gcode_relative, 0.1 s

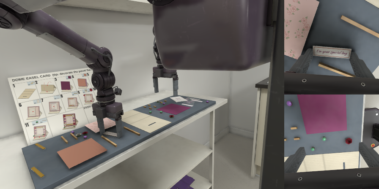R 410 -211 1028, 0 0 -100, -100 0 0, 110. L 422 100 929, 0 0 -100, -94 -34 0, 75. Base. Camera -132 386 1221, 75 -62 -24, -65 -75 -8

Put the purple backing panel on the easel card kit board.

T2 G91 G1 X0.2 Y0.0 Z6.6 A0.0 B0.0 C0.0 S71.8
